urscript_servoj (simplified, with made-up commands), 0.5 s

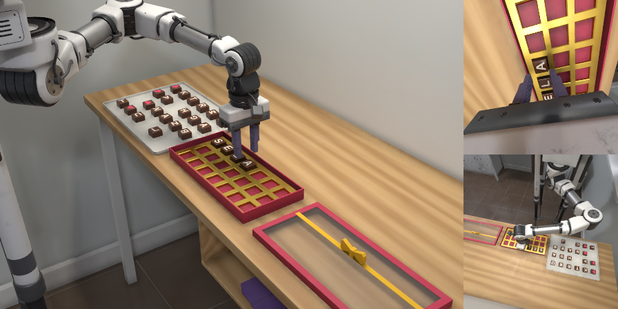R joints -42 95 97 116 -92 -81 15, 664 -119 54, 0 -1 -100, -100 -2 0, 35. Torso joints 599. Base. Camera 63 -1113 706, 43 76 -50, 86 -51 -4
servoj([-0.7387, 1.6595, 1.6862, 2.0321, -1.5993, -1.4176, 0.2648])
rq_move(173)
set_torso([0.599])
set_base([0.000, 0.000, 0.0000])

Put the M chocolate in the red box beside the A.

servoj([-0.9970, 1.6679, 1.6627, 1.9864, -1.6242, -1.4410, 0.6032])
rq_move(157)
set_torso([0.602])
set_base([0.000, 0.000, 0.0001])
